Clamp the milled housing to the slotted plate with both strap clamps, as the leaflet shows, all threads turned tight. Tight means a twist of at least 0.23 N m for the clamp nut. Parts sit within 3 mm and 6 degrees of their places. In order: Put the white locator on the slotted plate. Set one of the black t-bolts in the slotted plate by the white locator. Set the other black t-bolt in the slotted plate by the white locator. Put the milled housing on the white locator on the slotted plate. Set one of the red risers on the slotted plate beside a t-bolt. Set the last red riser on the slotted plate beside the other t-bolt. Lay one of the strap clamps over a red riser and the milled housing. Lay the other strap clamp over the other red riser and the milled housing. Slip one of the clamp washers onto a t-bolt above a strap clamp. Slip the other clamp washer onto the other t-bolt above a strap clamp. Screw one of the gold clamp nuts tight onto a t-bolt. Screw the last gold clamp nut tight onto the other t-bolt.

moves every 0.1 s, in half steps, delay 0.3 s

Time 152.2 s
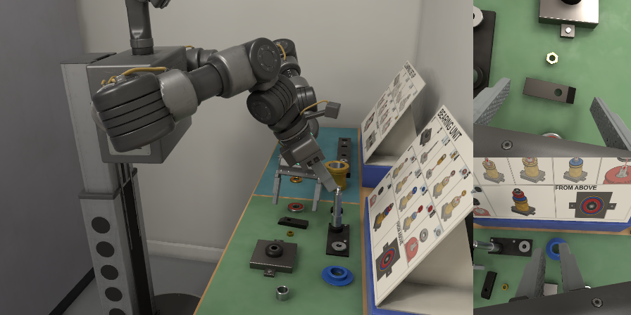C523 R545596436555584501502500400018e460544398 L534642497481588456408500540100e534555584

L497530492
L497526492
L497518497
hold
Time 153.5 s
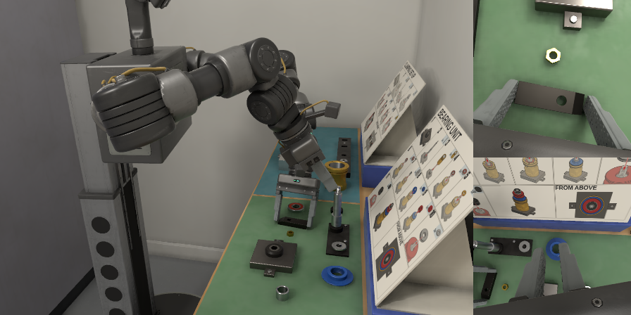C523 R545596436555584501502500400018e460544398 L533653495481588456409500540081e533563580

hold
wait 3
L500480500
L502458506
L513438523499488498500
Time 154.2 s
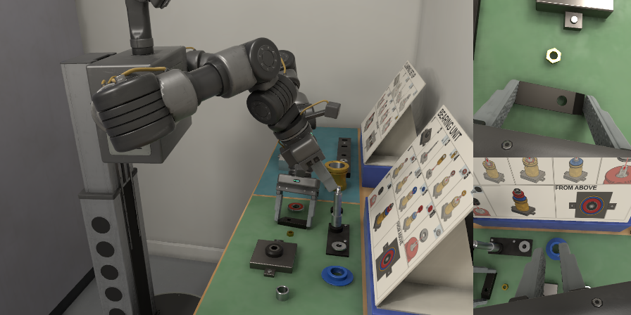C523 R545596436555584501502500400018e460544398 L533653495481588456408500540080e533563580

L522430543498476501500
L532422559498468501500
L536420566500466500500
L536422566500464500500
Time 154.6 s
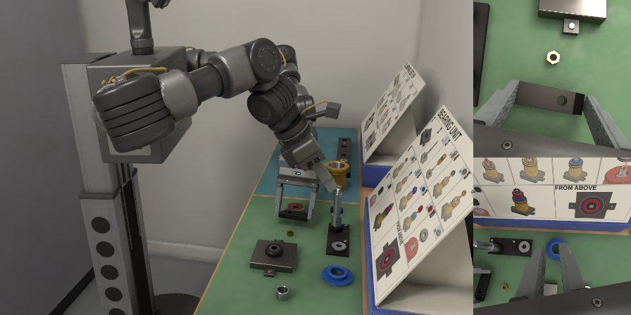C523 R545596436554584501502500400018e460544398 L534646496483588456407500537080e534558584

L536424566501462502500
L538426569501462502500e495442576
L540428575500464500500
L537438580500464500500
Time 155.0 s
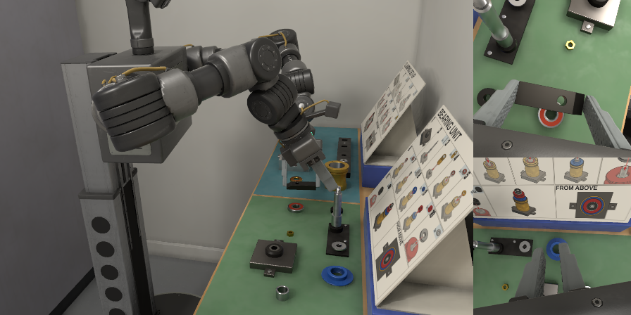C523 R545596436554584501502500400018e460544398 L541630510495588452401501512080e537547601

L537448586500466500500
L538464595500468500500
L536478600500470500500
L533490603500472500500
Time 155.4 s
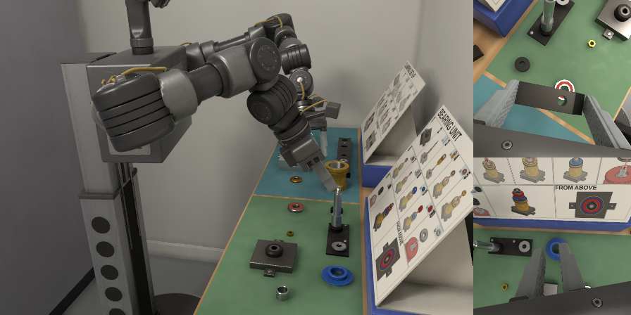C523 R545596436554584501502500400018e460543398 L549615525507588452401500485080e535536617

L532496606500474500500e477494585
L525500606501476502500
L519500606500476500500
L515498607500476500500
